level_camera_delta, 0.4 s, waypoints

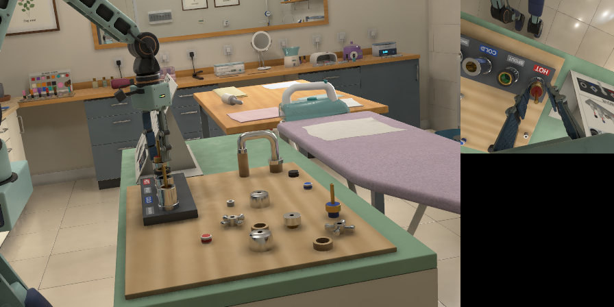R -223 330 1411, 1 100 0, -71 0 70, 44. Base. Camera 436, -2 24 97, 99 10 0

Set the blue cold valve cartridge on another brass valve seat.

R514436487498466501508 B500500500
